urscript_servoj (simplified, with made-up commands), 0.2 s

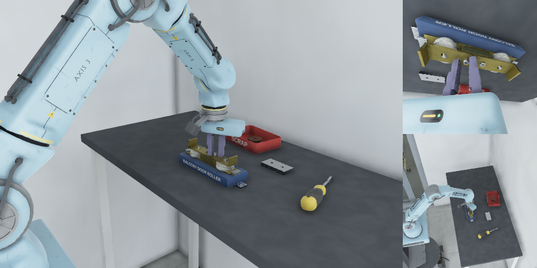R joints 1 34 12 98 -23 57 -29, 581 69 63, 0 1 -100, -48 88 0, 17. Torso joints 433. Base. Camera 9 -577 412, 60 73 -33, 77 -63 1
servoj([0.0131, 0.5957, 0.2053, 1.7093, -0.4091, 0.9903, -0.5148])
rq_move(196)
set_torso([0.433])
set_base([0.000, 0.000, 0.0000])

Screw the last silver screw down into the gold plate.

servoj([0.0992, 0.6027, 0.3231, 1.7196, -0.4991, 1.0006, -0.9209])
